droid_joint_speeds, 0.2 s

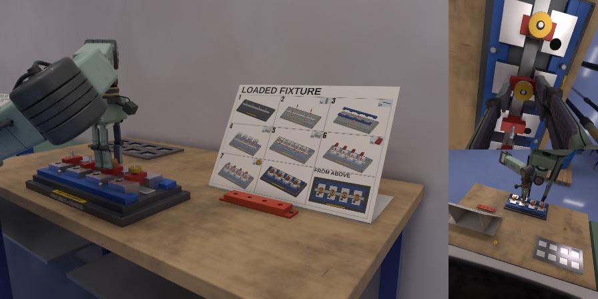R joints 84 106 -61 133 -58 100 129, 515 -63 960, 0 0 -100, -96 -29 0, 38. Torso joints 596. Base. Camera 82 -832 1164, 72 66 -22, 67 -74 -2

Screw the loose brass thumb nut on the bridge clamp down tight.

[-0.01, -0.04, 0.04, 0.01, -0.03, 0.03, -2.04, 0.68, -0.003, 0.000, 0.000, 0.00]
